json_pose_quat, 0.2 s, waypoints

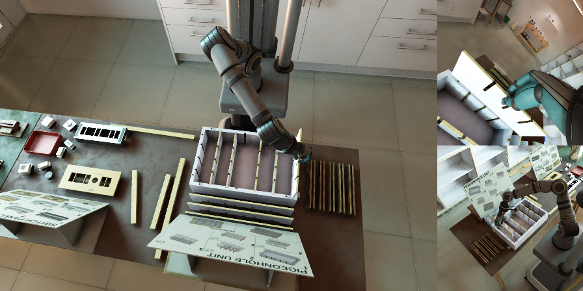R 433 230 184, -2 2 -100, 1 100 2, 0, tips 13 34 104, 18 46 106, 2 47 105. Base. Camera 877 96 1079, -45 -15 -88, -17 98 -8
{"arm": {"position": [0.433, 0.230, 0.184], "rotation": [0.011, -0.005, -1.000, -0.009], "gripper": 0.000, "thumb": [0.013, 0.034, 0.104], "index": [0.018, 0.046, 0.106], "middle": [0.002, 0.047, 0.105]}, "base": [0.000, 0.000, 0.000]}

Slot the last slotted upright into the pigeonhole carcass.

{"arm": {"position": [0.423, 0.118, 0.183], "rotation": [-0.001, -0.003, -1.000, -0.001], "gripper": 0.001, "thumb": [0.018, 0.068, 0.083], "index": [0.016, 0.023, 0.092], "middle": [0.004, 0.035, 0.098]}, "base": [0.000, 0.000, 0.001]}
